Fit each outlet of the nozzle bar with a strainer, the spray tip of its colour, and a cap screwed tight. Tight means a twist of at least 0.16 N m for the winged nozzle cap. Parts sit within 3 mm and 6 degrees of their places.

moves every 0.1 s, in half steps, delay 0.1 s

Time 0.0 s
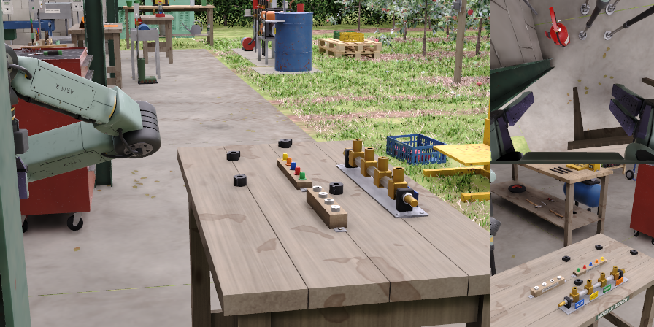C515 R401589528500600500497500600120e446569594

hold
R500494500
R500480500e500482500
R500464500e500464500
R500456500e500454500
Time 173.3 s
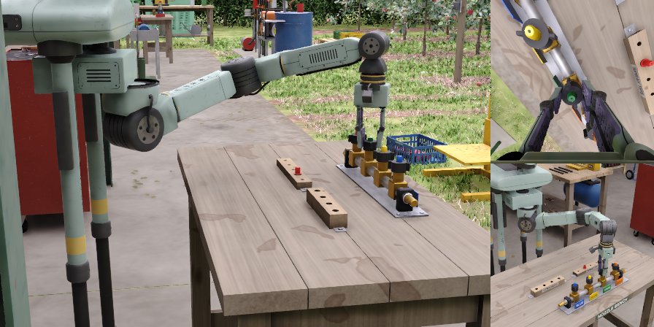C515 R582598693500600500409500542033e498558718

R502502498500610500500
R502502498500614500500
R500502498500608500500
R500502498500578500500
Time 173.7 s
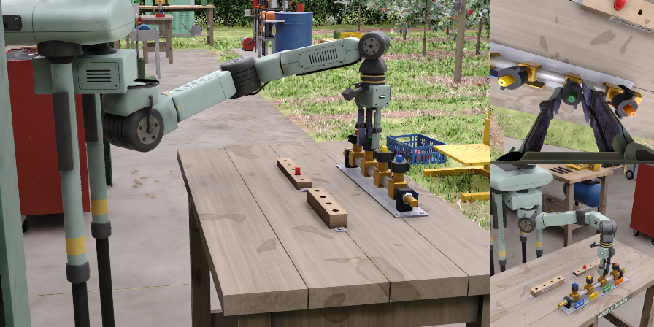C515 R582598693500600500467500595033e498559718

R500502498500546500510
R500502498500520500500
hold
hold
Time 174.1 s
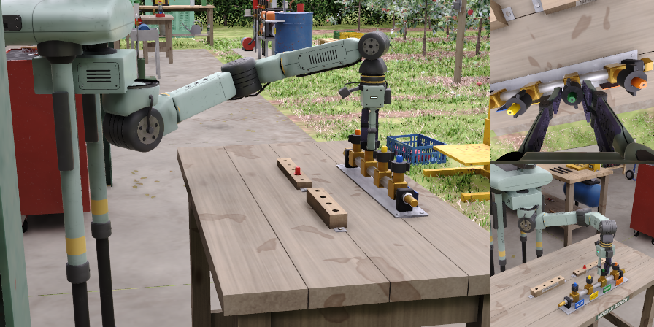C515 R582598692500600500507500600038e498560718

R500500500500492500517
R500500502500456500500
R500500502500418500500
R500500500500398500500
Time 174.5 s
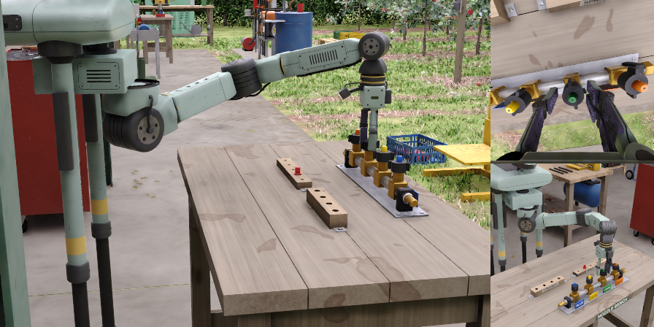C515 R582598692500600500494500600053e498559718

R502500500500392500500
R502498500500392500500
R500498500500390500500
R500500500500394500500
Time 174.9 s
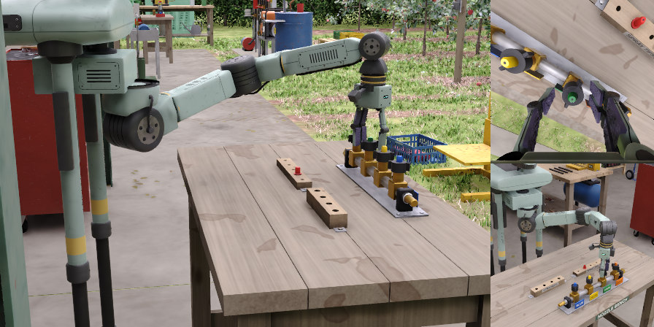C515 R582598693500600500426500568060e498558718

R500500502500394500500
R500500502500394500500
R500500500500392500500
R500500500500392500500
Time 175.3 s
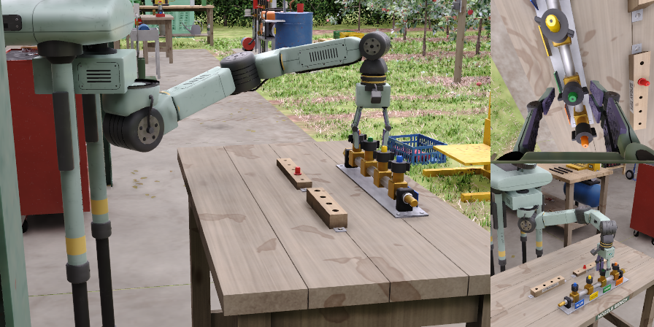C515 R582598693500600500400500497060e498556717

R498500500500394500500
R498500500500392500500
R500500500500392500500
R500500500500390498500
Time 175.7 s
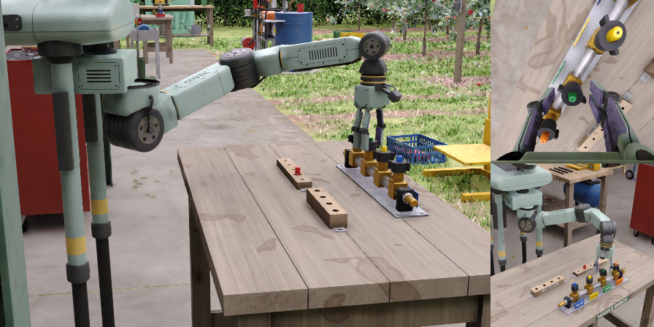C515 R582598693500600500431500428060e497553717

R500500500500390500500
R498500502500394500500
R500500500500392500484
R500500500500392500500
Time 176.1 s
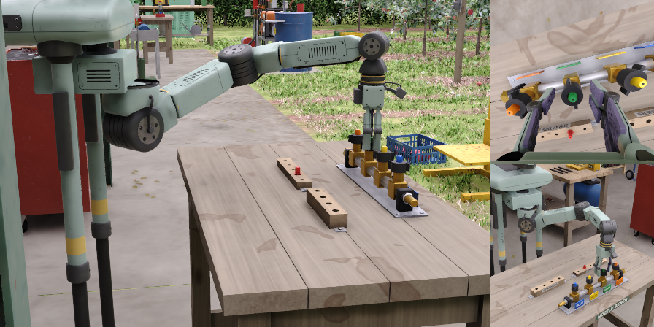C515 R582598693500600500503500400060e496551717

R500498498500402500500
R500500500500436500500
R500500500500474500500
hold
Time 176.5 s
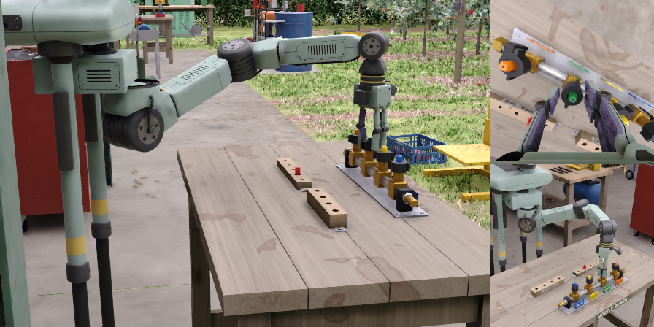C515 R582598693500600500563500423044e495548716

R500500500500500500479
hold
hold
hold
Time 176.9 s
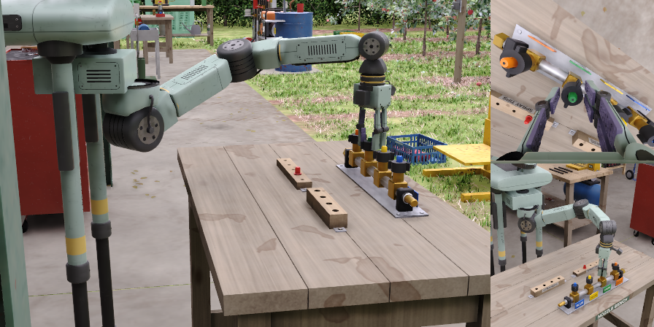C515 R582598693500600500565500424040e495548716

hold
hold
hold
hold
